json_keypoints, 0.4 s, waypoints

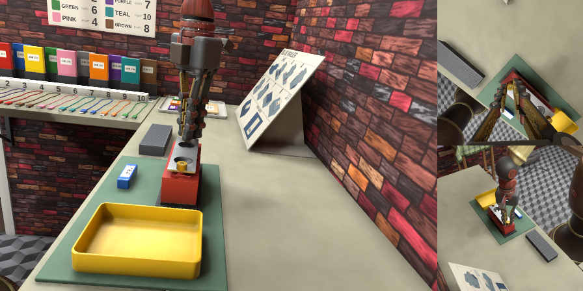R 654 207 99, 0 0 -100, 92 -40 0, 14. Camera 884 -328 286, -27 90 -35, 94 33 12
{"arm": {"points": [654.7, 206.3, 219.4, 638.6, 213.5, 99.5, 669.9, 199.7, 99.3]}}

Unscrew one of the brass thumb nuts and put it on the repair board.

{"arm": {"points": [654.6, 206.8, 220.4, 642.7, 200.1, 100.4, 665.7, 213.5, 100.4]}}
